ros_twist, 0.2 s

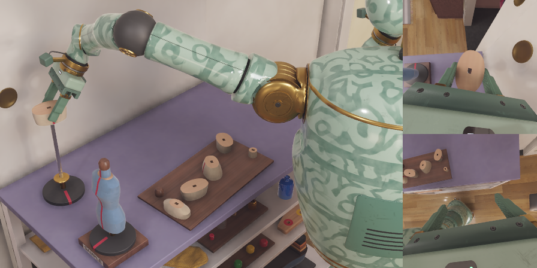R 412 19 323, 21 32 -92, 84 -54 0, 110. L 206 802 279, -32 48 -82, 83 55 0, 55. Base. Camera -1026 291 1173, 79 8 -60, 10 -99 0

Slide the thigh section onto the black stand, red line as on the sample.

right_twist: {linear: {x: 0.000, y: 0.000, z: 0.000}, angular: {x: 0.00, y: 0.00, z: 0.00}}
right_gripper: {position: 0.110}
left_twist: {linear: {x: 0.006, y: 0.003, z: -0.032}, angular: {x: 0.00, y: 0.00, z: 0.00}}
left_gripper: {position: 0.046}
cmd_vel: {linear: {x: 0.000, y: 0.000}, angular: {z: 0.00}}
